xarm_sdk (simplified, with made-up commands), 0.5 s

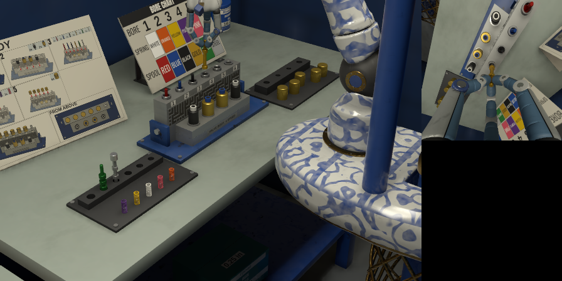R 523 -14 230, -1 2 -100, 100 1 -1, 4, tips 0 -10 146, 8 5 146, -10 4 147. Base. Camera -531 1280 938, 54 -67 -52, -78 -62 -1
arm.set_servo_cartesian([523.3, -14.3, 230.1, -179.4, -1.2, 90.4])
arm.set_gripper_position(23)
arm.move_thumb(0.0, -10.1, 146.2)
arm.move_index(7.8, 4.9, 146.0)
arm.move_middle(-9.5, 4.3, 146.5)
base.move(0.0, 0.0, 0.0)

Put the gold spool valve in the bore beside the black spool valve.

arm.set_servo_cartesian([522.4, -13.9, 219.8, -180.1, 0.4, 90.4])
arm.set_gripper_position(0)
arm.move_thumb(0.0, -4.9, 143.6)
arm.move_index(2.3, 1.2, 143.0)
arm.move_middle(-1.6, 0.2, 141.5)
base.move(0.0, -0.2, 0.0)
